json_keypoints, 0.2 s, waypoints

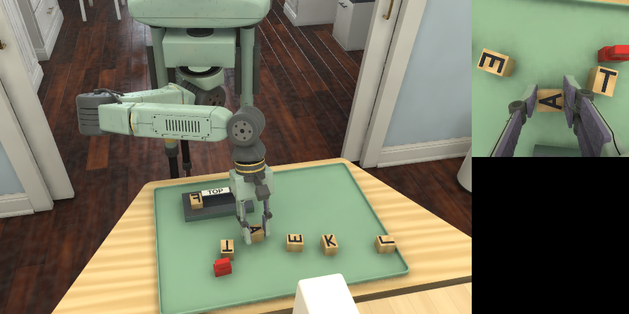R 686 159 42, 33 10 -94, 31 -95 0, 35. Base. Camera 1259 126 750, -76 -2 -65, -2 100 0
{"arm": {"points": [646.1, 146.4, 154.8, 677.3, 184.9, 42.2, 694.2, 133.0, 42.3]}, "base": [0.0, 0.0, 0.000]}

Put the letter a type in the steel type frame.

{"arm": {"points": [635.2, 123.5, 185.9, 666.2, 152.9, 73.4, 676.3, 135.6, 73.4]}, "base": [0.0, 0.9, 0.000]}
